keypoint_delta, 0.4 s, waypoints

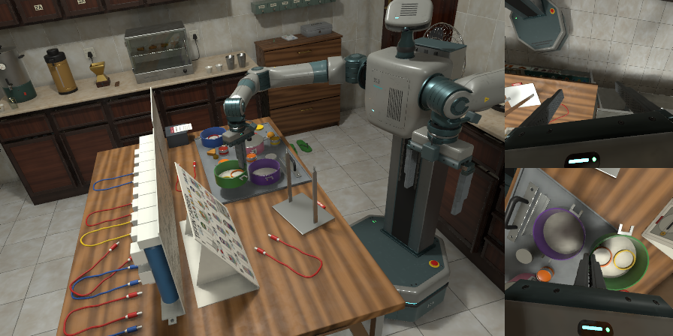R -130 813 1319, 0 100 0, -74 0 -68, 3. L 389 609 755, 0 100 0, 50 0 -87, 128. Base. Camera 915, -6 53 84, 99 11 0

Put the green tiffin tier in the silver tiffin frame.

R584373440499499496504499504 L500500500500501499500501499 B500500500
